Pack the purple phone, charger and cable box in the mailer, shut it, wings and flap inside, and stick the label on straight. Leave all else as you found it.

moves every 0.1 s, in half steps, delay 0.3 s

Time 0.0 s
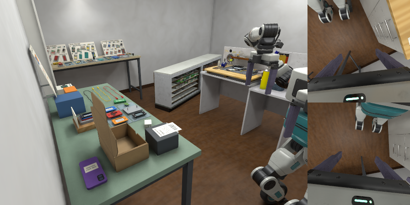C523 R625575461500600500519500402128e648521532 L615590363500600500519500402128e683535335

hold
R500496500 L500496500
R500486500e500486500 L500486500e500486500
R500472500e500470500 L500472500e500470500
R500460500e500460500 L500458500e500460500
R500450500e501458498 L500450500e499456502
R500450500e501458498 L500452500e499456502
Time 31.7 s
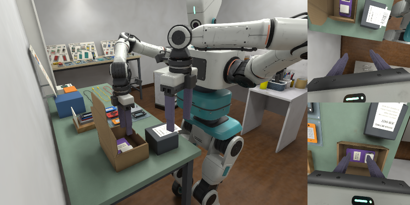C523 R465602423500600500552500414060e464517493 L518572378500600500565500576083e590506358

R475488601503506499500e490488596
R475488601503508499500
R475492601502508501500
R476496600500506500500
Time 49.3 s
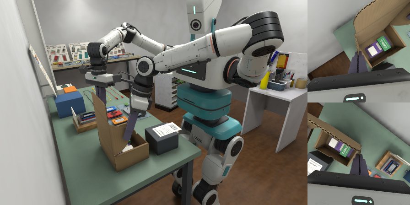C523 R439585431494600492418500557002e464506507 L472589386466594494483500599002e563504366

R510500491500534500500e502506488 L492500516500466500500e473502518
R508500490501530498500e498510489 L493500514500468500500e472500520
R505500491501526498500 L493500513500474500500
R505500493500520500500 L495500509500482500500
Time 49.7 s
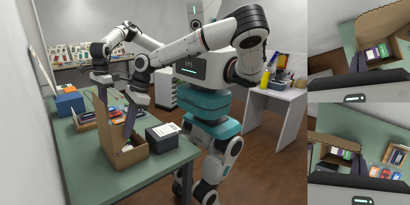C523 R441585429493600494437500577002e466504504 L471589389469594485457500590002e558500372

R504500495500512500500 L496500505500490500500
R504502499497504503500 L501502504499496504500
R508504503495500507500 L505504504495498509500
R513508507491500514500e500484532 L509510505490500516500e511492500
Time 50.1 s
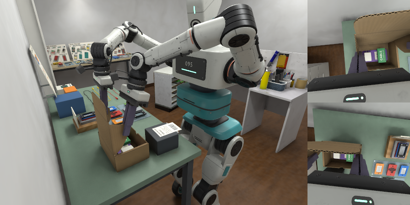C523 R442585427492600496451500587002e466505502 L469589392472594480442500581002e553500377

R516512510486500521500e497484544 L512514508486502521500e510498495
R519514513485500524500e503480541 L514518509483502524500e506502494
R517516512485500524500e505482534 L514518509483500524500e498510493
R517518512485500524500e503488529 L514520509483500524500e489520490
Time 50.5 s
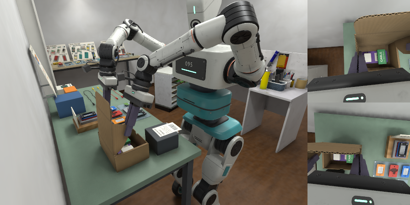C523 R444586428483598490453501588002e467502506 L471590392464590474440499580002e554498377

R517518512485500524500e499494521 L512522508483500524500e481530489
R515520512485500524500e496500511 L510522508483500524500
R514522509485500524500e492510504 L510524508483500524500
R514522509485500524500e487520495 L509524505483500524500
